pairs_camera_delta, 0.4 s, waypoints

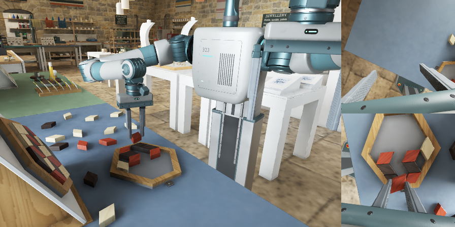R -138 81 900, -2 94 34, -91 12 -39, 38. L 224 7 426, -2 94 33, -95 -12 28, 128. Base. Camera 458, 2 -94 -33

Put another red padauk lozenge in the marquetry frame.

R: position x=+73 y=+37 z=-65 rotation rx=-0.8 ry=+13.2 rz=+4.5 grip=-3 | L: position x=+1 y=+0 z=+0 | base forward=+0 left=+0 turn_left=+0.0
